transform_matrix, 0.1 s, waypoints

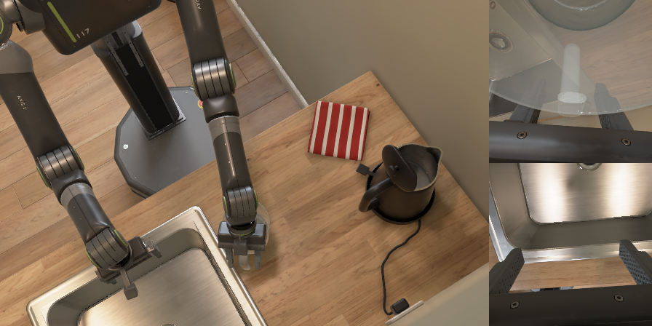R 641 -236 188, 0 0 -100, 0 -100 0, 110. L 750 -9 109, 41 -28 -87, 57 82 0, 55. Camera 1033 -22 1508, -34 10 -94, 50 86 -9
right matrix: 1.000 0.000 -0.002 0.641 0.000 -1.000 0.001 -0.236 -0.002 -0.001 -1.000 0.188; gripper: 0.110
left matrix: -0.713 0.568 0.411 0.750 0.493 0.823 -0.282 -0.009 -0.498 0.002 -0.867 0.109; gripper: 0.055

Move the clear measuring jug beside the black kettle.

right matrix: 1.000 0.000 -0.001 0.641 0.000 -1.000 0.000 -0.236 -0.001 0.000 -1.000 0.188
left matrix: -0.714 0.564 0.415 0.751 0.492 0.826 -0.276 -0.008 -0.499 0.007 -0.867 0.109; gripper: 0.015
